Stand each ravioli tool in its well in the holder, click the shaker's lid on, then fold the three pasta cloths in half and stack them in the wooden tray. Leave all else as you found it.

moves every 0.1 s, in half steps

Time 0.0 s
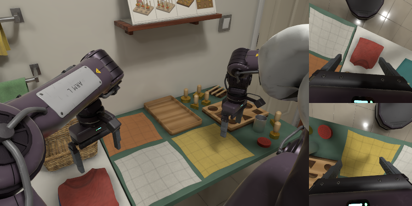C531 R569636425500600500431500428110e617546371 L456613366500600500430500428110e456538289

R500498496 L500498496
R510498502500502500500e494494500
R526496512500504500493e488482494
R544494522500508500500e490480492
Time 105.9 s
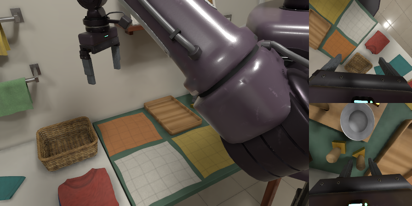C531 R549652512483598512444500417046e612540469 L460565403500600500455500411110e482490330

R500512498
hold
hold
R502496498500500500460
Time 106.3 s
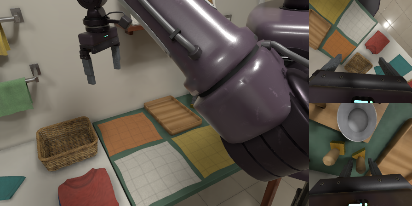C531 R549654512483598512444500417046e612543469 L460565403500600500455500411110e482490330

R502496498500500500460
R502496496500500500460
R502498496
R502498496500500500469
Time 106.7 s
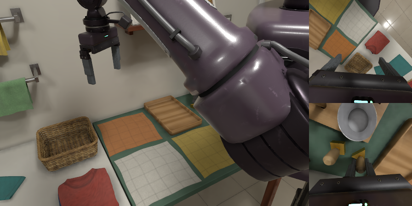C531 R549654512483598511444500417024e612543469 L460565403500600500455500411110e482490330

hold
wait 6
R504498496
hold
hold
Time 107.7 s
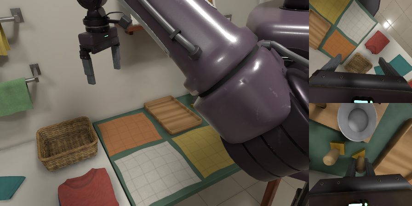C531 R549654512483598512444500417024e612543469 L460565403500600500455500411110e482490330

R504480496
R504458494500502500500
R502436488502506500500
R502430470500510500500e484408498
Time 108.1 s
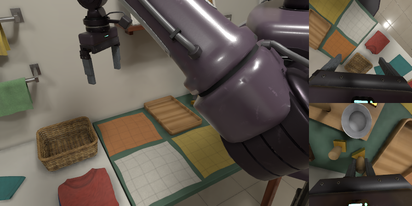C531 R550646511484598512442500418024e611532469 L460565403500600500455500411110e482490330

R502446446500520500500e490420492
R507472424500528500500
R511486416500532502500
R521494416500530500500
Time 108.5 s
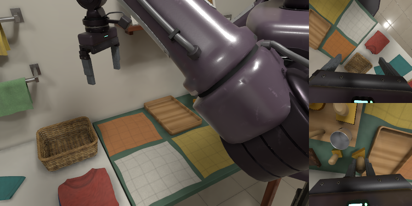C531 R551639497486598515427500431024e610517466 L460565403500600500455500411110e482490330

R533498420500526500500
R543498426500522500500
R548500428498520500500
R551500426498518500500
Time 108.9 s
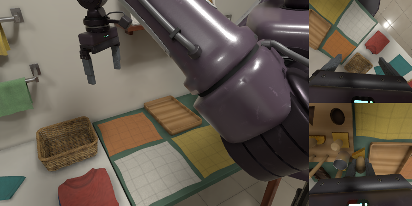C531 R558639482489598517417500444024e611509463 L460565403500600500455500411110e482490330

R552502428500518500500
R552502432500520500500
R562500448500522500500
R574500469500524500500
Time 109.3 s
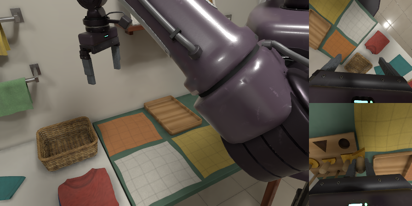C531 R572639467492598519409500459024e612503460 L460565403500600500455500411110e482490330

R582500495500524500500e492470484
R584500517500526500500
R584500527500526500500
R582500527500524500500
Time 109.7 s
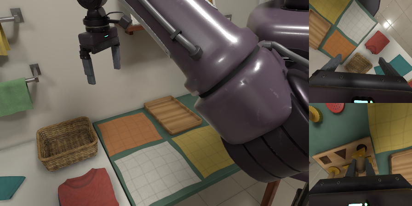C531 R590640469496598520402500478024e611498456 L460565403500600500455500411110e482490330

R582502527500524500500
R578504525502524500500
R554516514502518500500
R528526506
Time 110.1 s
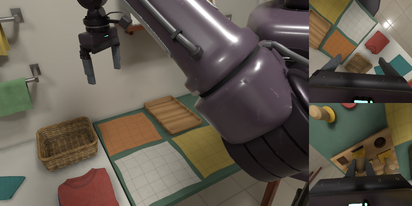C531 R605642474499598521400500495024e612498456 L460565403500600500455500411110e482490330

R510518500500502498500
R502504498
hold
hold
